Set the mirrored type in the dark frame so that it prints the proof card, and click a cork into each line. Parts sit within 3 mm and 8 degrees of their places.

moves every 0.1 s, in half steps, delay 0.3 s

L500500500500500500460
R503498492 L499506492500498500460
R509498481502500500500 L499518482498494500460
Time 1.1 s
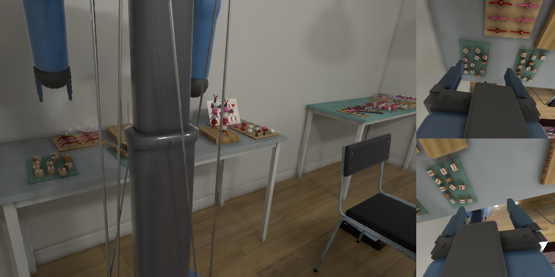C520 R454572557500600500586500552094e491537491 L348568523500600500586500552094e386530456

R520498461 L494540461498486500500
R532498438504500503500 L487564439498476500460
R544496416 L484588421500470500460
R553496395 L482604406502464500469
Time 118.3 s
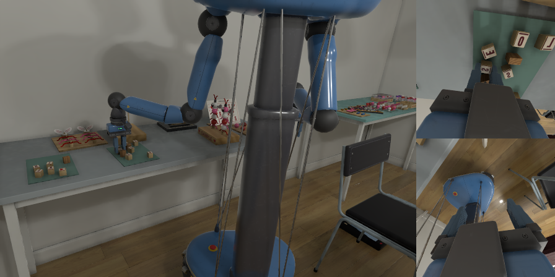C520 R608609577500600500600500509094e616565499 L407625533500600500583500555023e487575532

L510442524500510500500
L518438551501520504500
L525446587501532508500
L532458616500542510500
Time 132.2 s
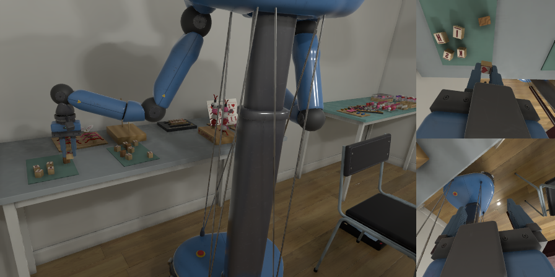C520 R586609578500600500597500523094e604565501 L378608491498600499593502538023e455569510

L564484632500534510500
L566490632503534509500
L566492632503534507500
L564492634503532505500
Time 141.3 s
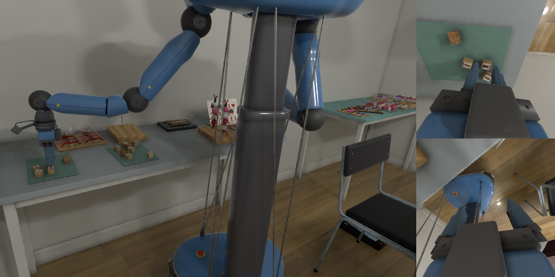C520 R586609578500600500597500523094e604565501 L360618480501600500547500412032e436557503

hold
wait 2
L500498500500490500500
L500494500500478500500
L498490498500458500500
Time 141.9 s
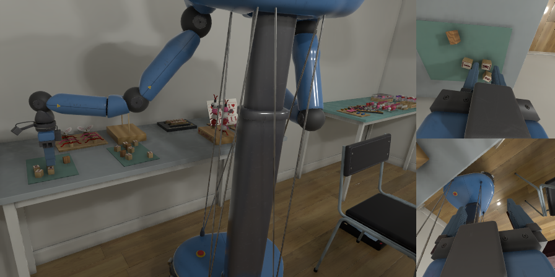C520 R586609578500600500597500523094e604565501 L360618480500600500547500412032e436557503

L498488498500438500500
L498486498500422500500
L498484498500410500500
L498484500500406500500
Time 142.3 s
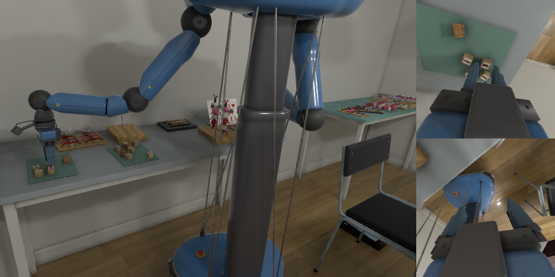C520 R586609578500600500597500523094e604565501 L359616480500600500573500431032e436557503

L498484500500404500500
L498484498500404500500
L498484498498404500500
L498482498498404500500
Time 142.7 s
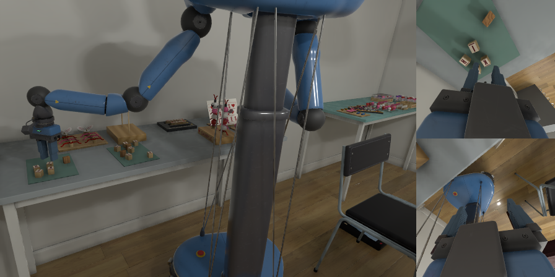C520 R586609578500600500597500523094e604565501 L359612479500600500600500496032e435557503

L498482498500402500500
L498482498500402500500
L498484498500404500500
L498490500500404500500
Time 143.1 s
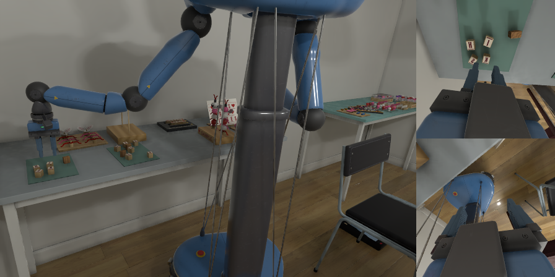C520 R586609578500600500597500523094e604565501 L358609479500600500576501565032e435556502

L498498498500404500500
L498510498500406500500
L498522498500412500500
L498536500500430500500
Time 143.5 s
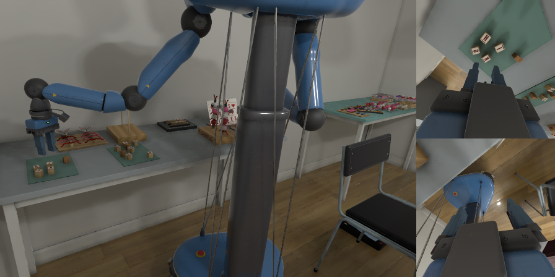C520 R586609578500600500597500523094e604565501 L358607478500600500512501599032e434556502

L498544500500450500500
L500538500500472500500
L500526500
L500512500500498500500
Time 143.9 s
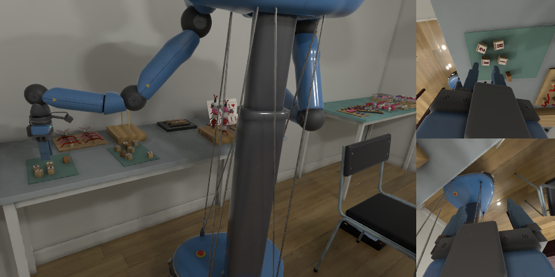C520 R586609578500600500597500523094e604565501 L358614478500600500459500591032e434555502

hold
hold
L502500500
hold
